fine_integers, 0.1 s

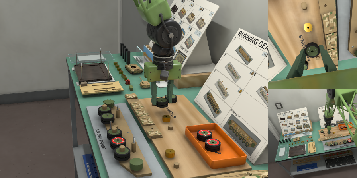R 956 62 49, 0 0 -100, -100 2 0, 42. Base. Camera 559 -1020 580, 25 89 -39, 96 -27 0
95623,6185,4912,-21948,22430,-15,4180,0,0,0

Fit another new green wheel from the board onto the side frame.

93099,5036,7401,-21953,22443,11,3237,4,-5,-2
